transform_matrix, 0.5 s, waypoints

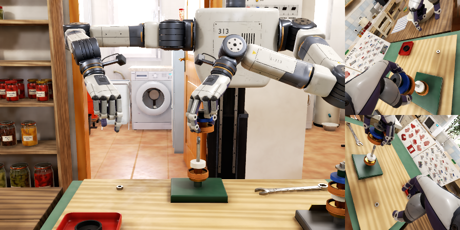R 437 -373 204, 0 0 -100, 77 63 0, 38, tips 15 10 124, 15 84 126, 6 43 74, -10 40 66, -22 39 60. L 438 -121 206, 0 0 -100, -76 66 0, 51, tips 15 -13 124, 24 -79 126, 6 -79 126, -10 -43 56, -22 -42 51. Base. Camera 1378 -158 423, -98 -5 -20, -5 100 0
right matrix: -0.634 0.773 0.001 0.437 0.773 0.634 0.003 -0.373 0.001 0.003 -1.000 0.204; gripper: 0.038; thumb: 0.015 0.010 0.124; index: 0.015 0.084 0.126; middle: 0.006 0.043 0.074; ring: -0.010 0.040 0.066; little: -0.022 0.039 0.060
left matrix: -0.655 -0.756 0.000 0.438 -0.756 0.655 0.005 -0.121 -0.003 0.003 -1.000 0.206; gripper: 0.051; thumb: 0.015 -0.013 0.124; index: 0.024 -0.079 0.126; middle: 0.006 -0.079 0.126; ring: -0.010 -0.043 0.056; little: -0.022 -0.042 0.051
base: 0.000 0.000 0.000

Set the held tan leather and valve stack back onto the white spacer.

right matrix: -0.634 0.773 0.002 0.437 0.773 0.634 0.003 -0.373 0.001 0.004 -1.000 0.204; gripper: 0.039; ring: -0.010 0.040 0.065; little: -0.021 0.038 0.059
left matrix: -0.655 -0.756 0.000 0.439 -0.756 0.655 0.003 -0.133 -0.003 0.002 -1.000 0.200; gripper: 0.036; thumb: 0.016 -0.031 0.122; index: 0.022 -0.069 0.125; middle: 0.006 -0.070 0.124
